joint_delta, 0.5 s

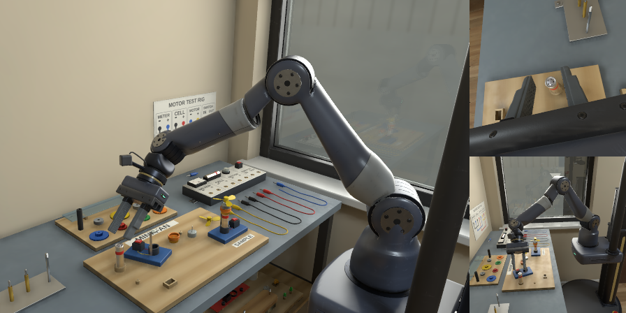R joints -24 49 70 54 58 79, 530 378 112, -8 71 -70, 99 11 0, 38. Torso joints 463. Base. Camera -148 860 586, 57 -75 -33, -78 -62 6

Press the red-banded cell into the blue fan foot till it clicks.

R494514502509487488500 B500500500
